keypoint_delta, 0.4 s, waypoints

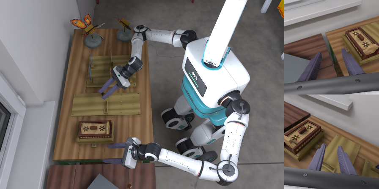R -203 1171 751, -71 59 -38, -47 1 88, 36. L -144 1147 398, -79 59 17, 21 0 98, 60. Base. Camera 1317, 1 84 54, 100 -2 0

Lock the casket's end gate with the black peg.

R494516524454504582504503595 L500500500500500500500500500 B500500500
